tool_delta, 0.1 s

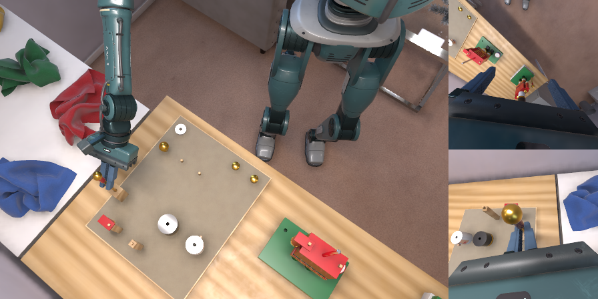R -294 861 222, -28 71 -65, -92 0 40, 7. L 486 452 122, 0 100 0, 99 0 -10, 110. Base. Camera 1767, 0 94 34, 100 0 0

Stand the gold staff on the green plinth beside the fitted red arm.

R518499481500500500494 L500500500 B500500500
